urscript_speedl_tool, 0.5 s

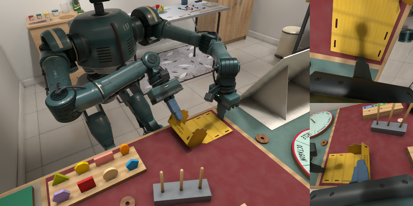R 50 464 536, 43 69 -58, -81 1 -59, 0. L 219 540 616, 2 100 2, -45 -1 90, 0. Base. Camera 554, -4 60 80, 100 6 0

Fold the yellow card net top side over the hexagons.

speedl(in_tool([0.000, 0.000, 0.000, 0.00, 0.00, 0.00]), a=5) # right
rq_move(255) # right
speedl(in_tool([-0.005, 0.000, -0.022, 0.01, 0.61, 0.01]), a=5) # left
rq_move(254) # left
set_base([0.000, 0.000, 0.000])
